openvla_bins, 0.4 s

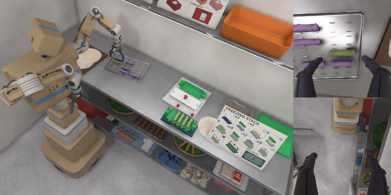R -434 44 1419, -9 62 78, 53 -63 57, 126, tips 0 -74 146, 0 74 147. L -271 -362 1990, -9 62 78, -92 -34 17, 104, tips 0 61 146, 0 -60 147. Base. Camera 1414, 9 -62 -78

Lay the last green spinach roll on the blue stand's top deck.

128 128 128 128 128 128 255 128 128 128 128 128 128 128 136 137 128 128 128 188 128 122 129 128 135 129 128 128 128
